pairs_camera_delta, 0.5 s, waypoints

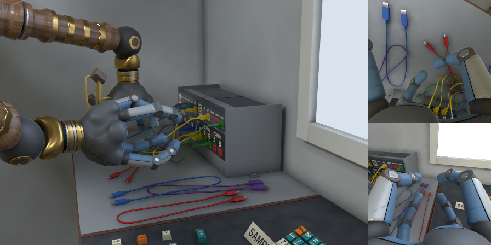R -38 14 798, 85 -6 52, 34 82 -46, 55, tips 0 -37 179, 37 0 179, 0 37 179, -37 0 179. L -146 65 1076, 2 97 23, -99 -1 10, 21, tips 0 21 162, 146 0 157, 0 -20 163, -146 0 157. Base. Camera 1209, -3 -97 -23

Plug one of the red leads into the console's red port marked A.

R: position x=+0 y=+0 z=+0 grip=+1 thumb thumb_x=+0 thumb_y=+0 thumb_z=+0 index index_x=+0 index_y=+0 index_z=+0 middle middle_x=+0 middle_y=+0 middle_z=+0 ring ring_x=+1 ring_y=+0 ring_z=+0 | L: position x=-5 y=+44 z=+3 rotation rx=-0.3 ry=+2.7 rz=+0.4 grip=-1 thumb thumb_x=+0 thumb_y=+0 thumb_z=+0 index index_x=+0 index_y=+0 index_z=+0 middle middle_x=+0 middle_y=+0 middle_z=+0 ring ring_x=+0 ring_y=+0 ring_z=+0 | base forward=+0 left=+0 turn_left=+0.0
